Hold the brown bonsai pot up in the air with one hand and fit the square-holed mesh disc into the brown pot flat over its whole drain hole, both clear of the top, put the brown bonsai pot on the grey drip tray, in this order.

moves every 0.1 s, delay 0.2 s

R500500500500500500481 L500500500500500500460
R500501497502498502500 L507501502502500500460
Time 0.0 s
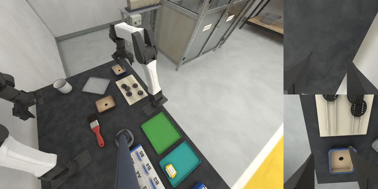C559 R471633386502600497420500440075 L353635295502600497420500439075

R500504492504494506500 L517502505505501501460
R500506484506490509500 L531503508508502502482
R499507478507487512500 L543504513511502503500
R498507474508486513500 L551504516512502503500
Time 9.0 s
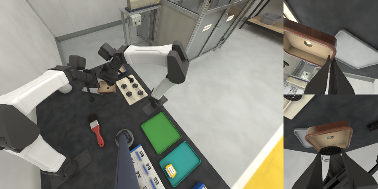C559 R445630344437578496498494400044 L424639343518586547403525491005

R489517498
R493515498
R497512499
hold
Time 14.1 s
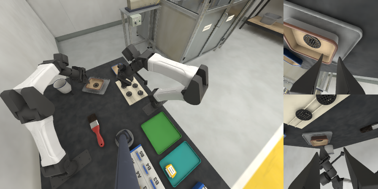C559 R467629343429571498498494400054 L391646360532585543405528516032

L507471469
L508478475
L505487484
hold
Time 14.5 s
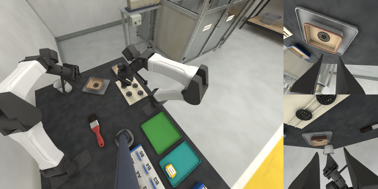C559 R467629343429571498498494400054 L392635351532584544405527517032

hold
hold
L501498497
hold
hold
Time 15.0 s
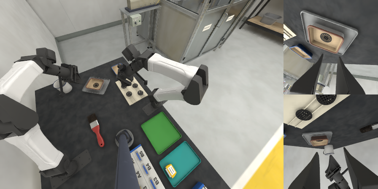C559 R467629343429571498498494400054 L393633348532584544405527516032

hold
hold
hold
hold
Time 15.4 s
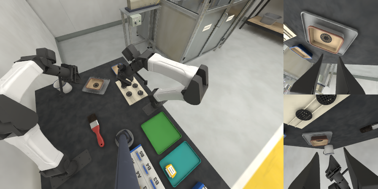C559 R467629343429571498498494400054 L393633348532584543405527516032

hold
hold
hold
hold
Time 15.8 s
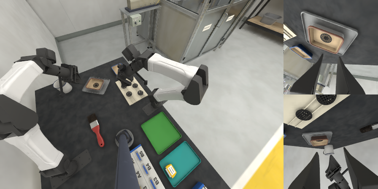C559 R467629343429571498498494400054 L393633348532584543405527516032

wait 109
L501498499
done
